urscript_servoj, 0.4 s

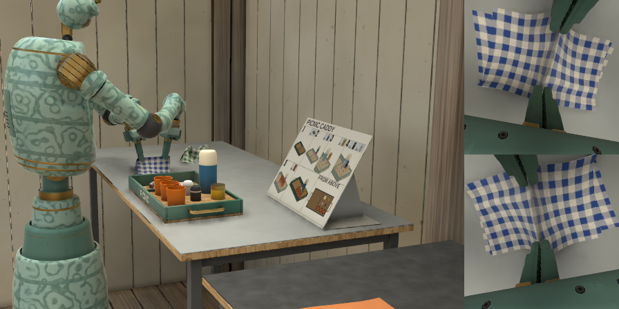R joints 55 1 -59 77 106 -140 -66, 430 14 63, -20 0 -98, -2 100 0, 2. L joints 51 15 -79 119 89 -138 142, 332 16 64, 20 1 -98, 1 -100 0, 2. Torso joints 340. Base. Camera -256 -2447 556, 36 91 -19, 93 -37 0
servoj([0.9662, 0.0112, -1.0304, 1.3488, 1.8432, -2.4352, -1.1479]) # right
rq_move(250) # right
servoj([0.8855, 0.2672, -1.3714, 2.0805, 1.5466, -2.4024, 2.4721]) # left
rq_move(251) # left
set_torso([0.340])
set_base([0.000, 0.000, 0.0000])

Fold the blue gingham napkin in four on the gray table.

servoj([0.9347, 0.0111, -1.0241, 1.3422, 1.7897, -2.4078, -1.1861]) # right
rq_move(255) # right
servoj([0.9089, 0.2660, -1.3723, 2.0893, 1.5827, -2.4168, 2.4966]) # left
rq_move(253) # left
